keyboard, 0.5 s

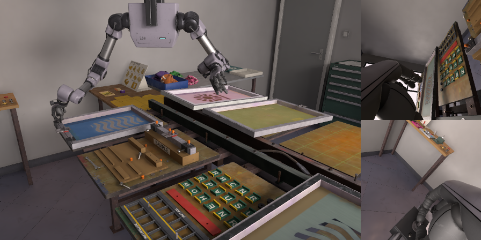R -744 630 1601, 0 100 -1, -75 1 66, 0, tips 14 36 108, 22 55 109, 5 45 63, -12 43 56, -28 39 51. L 213 386 1380, 48 74 -47, 45 26 86, 96, tips 15 12 123, 26 -105 124, 5 -106 125, -16 -106 122, -40 -102 103. Base. Camera 668, 0 36 93, 100 0 0

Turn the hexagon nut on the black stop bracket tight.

R> e6
